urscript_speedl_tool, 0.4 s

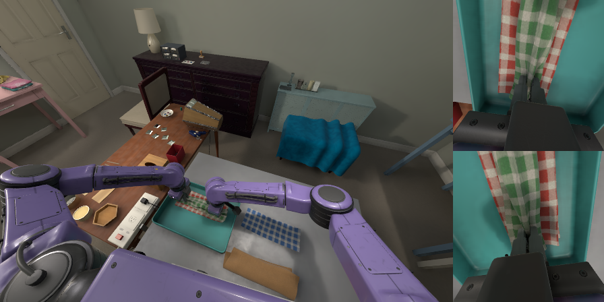R -35 702 252, 0 100 0, 35 0 94, 8. L -204 701 316, 1 100 0, -36 0 -93, 10. Base. Camera 730, 0 75 66, 100 0 0

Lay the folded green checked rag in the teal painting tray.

speedl(in_tool([0.000, 0.004, 0.006, 0.00, 0.00, 0.00]), a=5) # right
rq_move(238) # right
speedl(in_tool([0.001, -0.005, 0.004, 0.00, 0.00, 0.00]), a=5) # left
rq_move(255) # left
set_base([0.000, 0.000, 0.000])
